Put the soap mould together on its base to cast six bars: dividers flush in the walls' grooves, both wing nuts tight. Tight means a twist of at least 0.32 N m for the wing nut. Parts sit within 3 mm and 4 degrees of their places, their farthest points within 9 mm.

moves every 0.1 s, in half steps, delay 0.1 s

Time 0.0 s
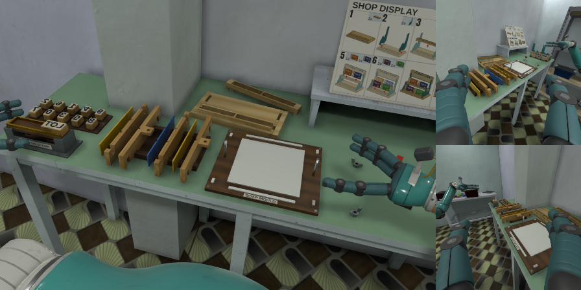C539 R568611377419507558558501581126t500425646i512574647m488574647e621660291 L403610396588507547547495412126t500575645i512426647m488426647e380656320

hold
B503498499
B510493495
B521485491
B531478487
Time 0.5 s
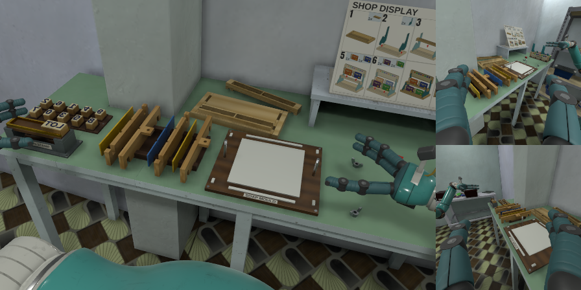C539 R571611378420507559559501581126t500425646i512574647m488574647e623660291 L406610399589507546546495412126t500575645i512426647m488426647e382656322

B539472483
B544469480
B547466479
B547465479
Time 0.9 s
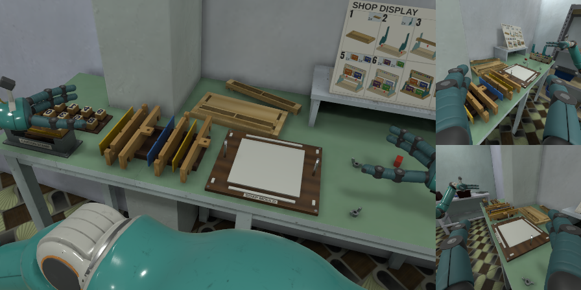C539 R593611387423507563563501577126t500425646i512574647m488574647e638660297 L430610417591507541542495409126t500575645i512426647m488426647e399656340

B546467480
B542470482
B536474484
B528480487
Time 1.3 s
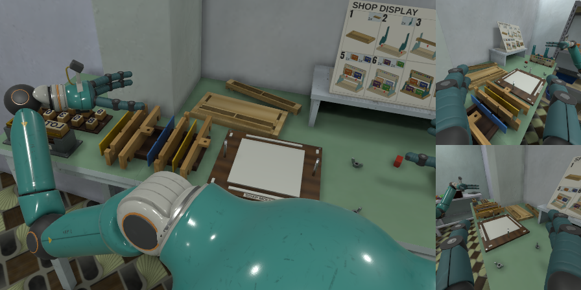C539 R619611397427507567568501574126t500425646i512574647m488574647e658660304 L457611436593507536536495407126t500575645i512426647m488426647e422656361

B519487491
B509494496
hold
hold
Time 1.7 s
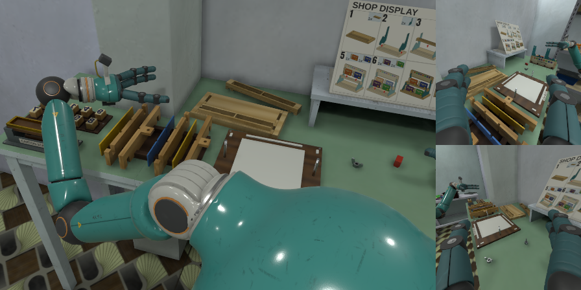C539 R628611400428507569569501572126t500425646i512574647m488574647e668660307 L468611443594507534534495406126t500575645i512426647m488426647e433656370

hold
hold
hold
hold
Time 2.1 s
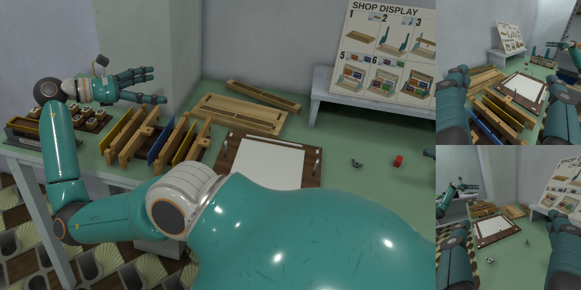C539 R627611399428507569569501572126t500425646i512574647m488574647e667660307 L467610442594507534534495406126t500575645i512426647m488426647e433656370

hold
L502508502494494508500t500493500i500507500m500507500
L504516506485490515500t500488500i500512500m500512500
L506522506479486519500t500489500i500511500m500511500
L508524506477484521500t500491500i500511500m500511500
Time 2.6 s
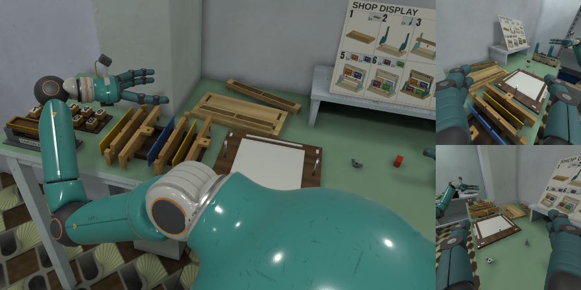C539 R627611399428507569569501572126t500425646i512574647m488574647e667660307 L467612443592514537538492408118t500568646i512433647m488433647e431654368

L508526508477484523500t500493500i500511500m500511500
L506526510477484525500t500494500i500511500m500511500
L506526508477484525500t500494500i500511500m500511500
L508524508477484523500t500494500i500511500m500511500
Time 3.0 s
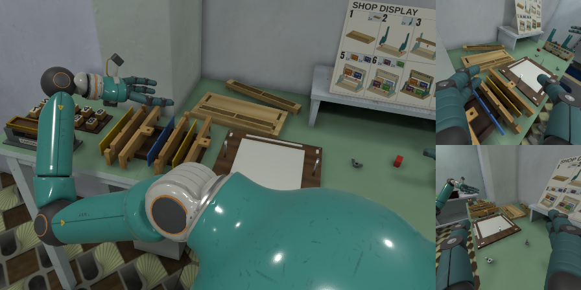C539 R627611399428507569569501572126t500425646i512574647m488574647e667660307 L469618445583536543551485415094t500558646i512447647m488447647e426648365

L508526508477484523500t500493500i500511500m500511500
L508526510477482523500t500492500i500511500m500511500
L508526510477482523500t500491500i500512500m500512500
L510526510477484523500t500491500i500512500m500512500
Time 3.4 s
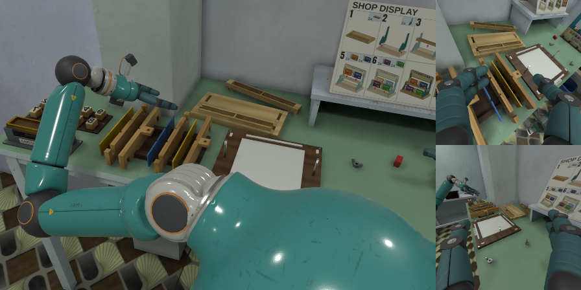C539 R627611399428507569569501572126t500425646i512574647m488574647e667660307 L470625447569557544564481425073t500550646i512460647m488460647e421640364

L510526510477484523500t500491500i500512500m500512500
L510526510477484523500t500491500i500513500m500513500
L508526508477484523500t500489500i500507500m500507500
L508526510477484523500t500488500i500506500m500506500
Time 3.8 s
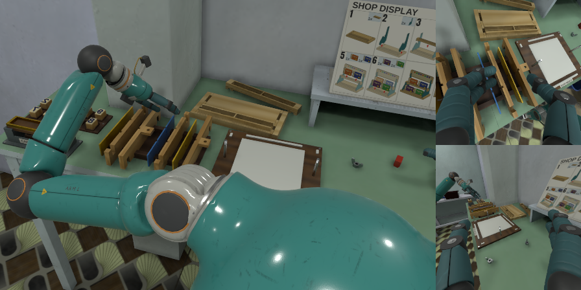C539 R627611399428507569569501572126t500425646i512574647m488574647e667660307 L471631449552575540576481437048t500539646i512474647m488474647e418629367

L510526510477484523500t500487500i500504500m500504500
L510526510477484523500t500496499i500502499m500502499
L510526512477484523500t500495498i500506498m500506498
L510528512477484523500t500495500i500501500m500501500
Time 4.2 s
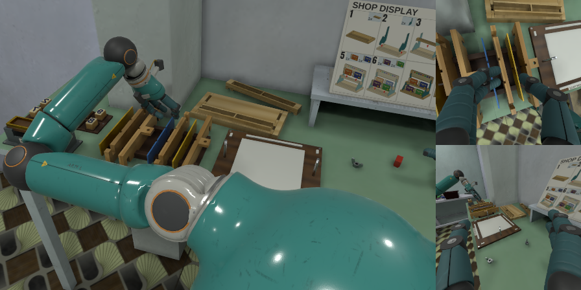C539 R627611399428507569569501572126t500425646i512574647m488574647e667660307 L473636451536588532584485449030t500526646i512479647m488479647e418616374

L510528512477484525500t500494499i500503500m500503500
L510528510477484523500t500490497i500506498m500506498
L510528510477484523500t500499500i500499500m500499500
L510528510477484523500
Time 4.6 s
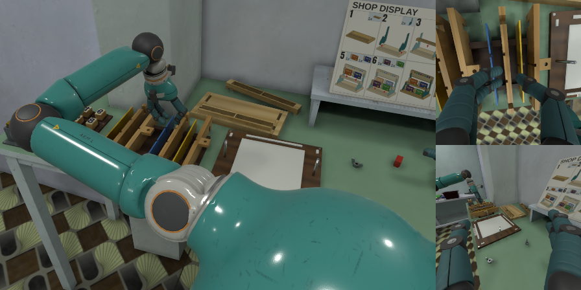C539 R627611399428507569569501572126t500425646i512574647m488574647e667660307 L474643453516597519592493461021t500521645i512483646m488483646e422599384

L508524510481486521500t500503502
L506520510485488517500
L504512506492492510500
hold
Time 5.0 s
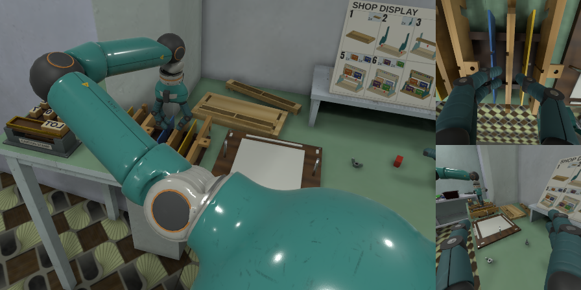C539 R627611399428507569569501572126t500425646i512574647m488574647e667660307 L475649455498600504596503473022t500520645i512482646m488482646e434578393

hold
hold
L500512498498502500500
L500524498
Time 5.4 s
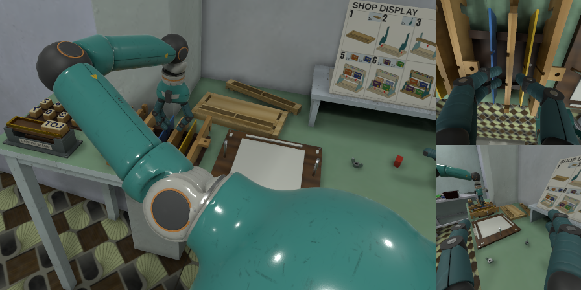C539 R627611399428507569569501572126t500425646i512574647m488574647e667660307 L475650455495600502597505475022t500521646i512481646m488481646e436576394

L500532498498502500500
L500532498
L500526500
L500520500
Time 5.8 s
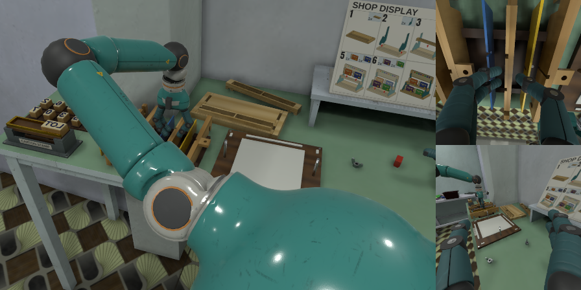C539 R627611399428507569569501572126t500425646i512574647m488574647e667660307 L475656455495600500596505474022t500521646i512481646m488481646e438575395

L500512500
hold
hold
Lt500496500i500503500m500503500
